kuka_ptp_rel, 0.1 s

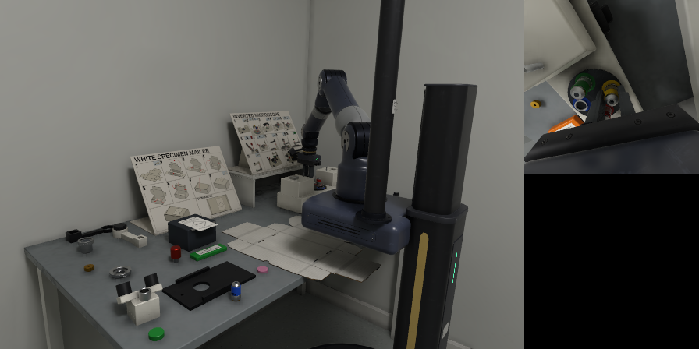R joints 39 66 57 0 57 -116, 514 -371 868, 0 0 -100, 97 -22 0, 24. Torso joints 571. Base. Camera -442 996 1265, 66 -72 -22, -74 -68 2

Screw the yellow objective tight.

PTP_REL {A1 0.22, A2 -0.23, A3 0.45, A4 0.34, A5 -0.55, A6 -0.47}
GRIP(19.3)
